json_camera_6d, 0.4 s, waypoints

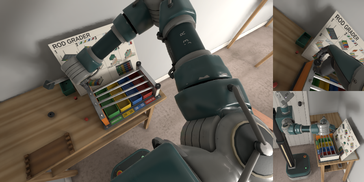R -256 -34 598, 1 52 85, -53 -72 45, 34, tips 15 22 124, 24 71 125, 6 71 126, -10 41 65, -21 39 59. Base. Head -32 59. Camera 628, 0 -52 -85
{"arm": {"position": [-0.256, -0.034, 0.598], "rotation": [-0.850, 0.453, -0.267, -0.526, -0.725, 0.445], "gripper": 0.034, "thumb": [0.015, 0.022, 0.124], "index": [0.024, 0.071, 0.125], "middle": [0.006, 0.071, 0.126], "ring": [-0.010, 0.041, 0.065], "little": [-0.021, 0.039, 0.059]}, "base": [0.000, 0.000, 0.000], "head": [-0.559, 1.022]}

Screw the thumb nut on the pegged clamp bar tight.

{"arm": {"position": [-0.255, -0.036, 0.599], "rotation": [-0.353, 0.799, -0.487, -0.935, -0.301, 0.186], "gripper": 0.016, "thumb": [0.015, 0.030, 0.124], "index": [0.024, 0.066, 0.125], "middle": [0.006, 0.064, 0.125], "ring": [-0.010, 0.041, 0.065], "little": [-0.021, 0.039, 0.058]}, "base": [0.000, 0.000, 0.000], "head": [-0.559, 1.022]}
